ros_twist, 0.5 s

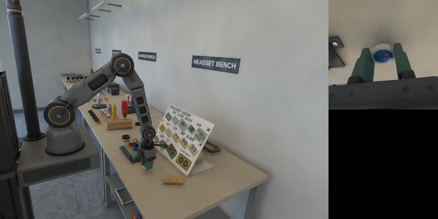R 418 -85 41, 1 0 -100, 4 -100 0, 36. Base. Camera 21 -870 610, 50 81 -29, 86 -51 5

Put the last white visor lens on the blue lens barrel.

twist: {linear: {x: 0.019, y: 0.195, z: 0.144}, angular: {x: 0.00, y: -0.12, z: -0.03}}
gripper: {position: 0.032}
cmd_vel: {linear: {x: 0.000, y: 0.000}, angular: {z: 0.000}}
